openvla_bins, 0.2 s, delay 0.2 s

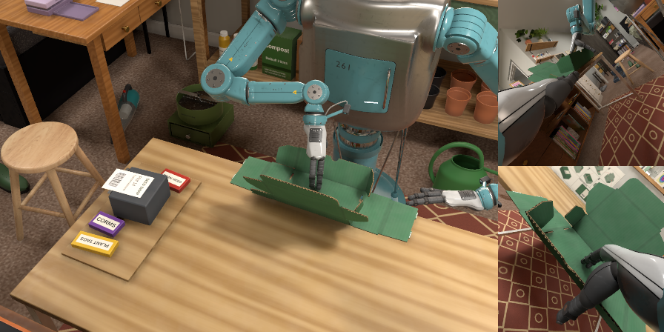R 196 16 1432, 9 74 66, -18 67 -72, 96, tips 15 -12 123, 21 105 124, 3 106 125. L 515 145 1440, -53 64 56, 85 35 40, 30, tips 55 -104 74, 27 -143 97, 5 -154 102. Base. Camera 1728, -2 -73 -68

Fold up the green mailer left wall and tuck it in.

128 128 129 128 128 128 255 128 128 128 128 128 128 128 128 128 122 136 118 128 128 129 79 128 128 128 128 128 128 128 128 128 128 128 128
